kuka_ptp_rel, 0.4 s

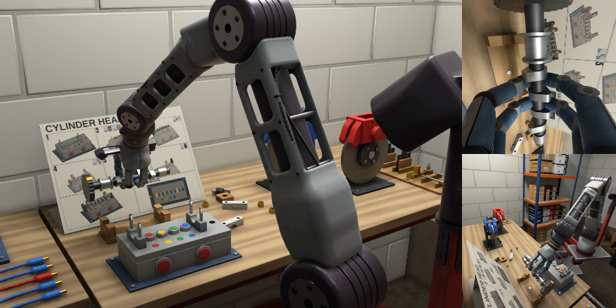R joints 53 20 106 -29 22 37, 672 -547 155, 20 -56 -80, 34 -73 59, 11, tips 18 -15 146, 18 12 146, -18 12 145, -18 -16 146. Torso joints 277. Base. Camera 550 650 591, -11 -95 -30, -99 12 -1

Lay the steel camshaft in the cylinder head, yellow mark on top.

PTP_REL {A1 0.09, A2 -3.95, A3 -1.83, A4 15.54, A5 21.29, A6 -15.11}
GRIP(0.2)
SET_index({index_x 0.0, index_y -0.4, index_z -1.1})
SET_middle({middle_x 0.0, middle_y 0.6, middle_z 1.9})
